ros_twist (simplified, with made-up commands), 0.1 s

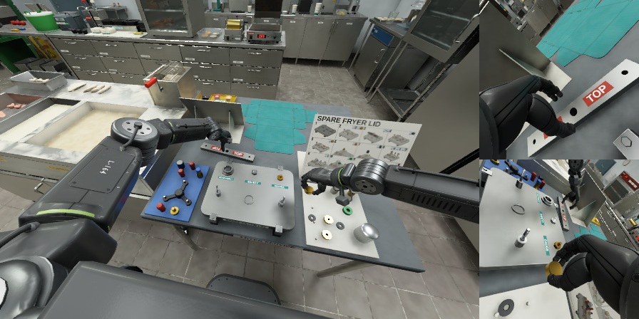R 465 -183 935, 0 0 -100, 65 76 0, 22, tips 13 22 104, 20 57 105, 5 57 105, -8 35 48, -18 35 44. L 696 187 866, -1 0 -100, -99 15 1, 52, tips 13 -7 105, 20 -72 105, 5 -72 105, -9 -34 56, -18 -33 50. Base. Camera 132 13 1439, 64 12 -76, 18 -98 0

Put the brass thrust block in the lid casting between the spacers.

right_twist: {linear: {x: -0.037, y: 0.218, z: 0.037}, angular: {x: 0.08, y: 0.02, z: -0.12}}
right_gripper: {position: 0.007}
right_thumb: {thumb_x: 0.000, thumb_y: 0.000, thumb_z: 0.000}
right_index: {index_x: 0.000, index_y: 0.000, index_z: 0.000}
right_middle: {middle_x: 0.000, middle_y: 0.000, middle_z: 0.000}
right_ring: {ring_x: 0.000, ring_y: 0.009, ring_z: -0.009}
right_little: {little_x: -0.004, little_y: 0.007, little_z: -0.015}
left_twist: {linear: {x: 0.000, y: 0.000, z: 0.000}, angular: {x: 0.00, y: 0.00, z: 0.00}}
left_gripper: {position: 0.052}
left_thumb: {thumb_x: 0.000, thumb_y: 0.000, thumb_z: 0.000}
left_index: {index_x: 0.000, index_y: 0.000, index_z: 0.000}
left_middle: {middle_x: 0.000, middle_y: 0.000, middle_z: 0.000}
left_ring: {ring_x: 0.000, ring_y: 0.000, ring_z: 0.000}
left_little: {little_x: 0.000, little_y: 0.000, little_z: 0.000}
cmd_vel: {linear: {x: 0.000, y: 0.000}, angular: {z: 0.00}}
